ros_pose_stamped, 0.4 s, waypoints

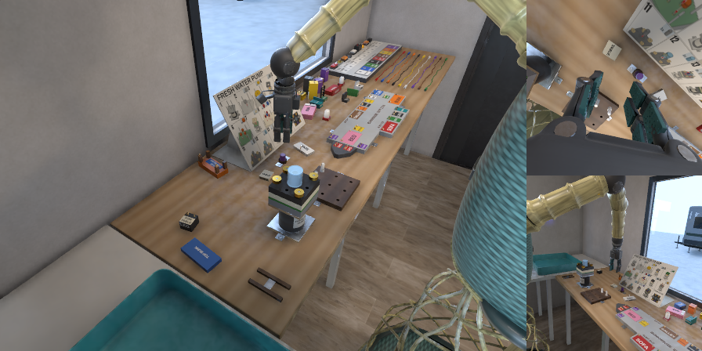R 742 -86 176, -2 0 -100, 47 -88 -1, 47. Base. Camera 193 676 744, 50 -60 -63, -77 -64 0
pose: {position: {x: 0.7418, y: -0.0857, z: 0.1764}, orientation: {x: -0.970, y: -0.244, z: 0.007, w: 0.003}}
gripper: {position: 0.0474}
base: {forward: 0.0000, left: 0.0000, turn_left: 0.000}

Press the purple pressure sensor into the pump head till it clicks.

pose: {position: {x: 0.7960, y: -0.1391, z: 0.0879}, orientation: {x: -0.917, y: -0.400, z: 0.002, w: 0.000}}
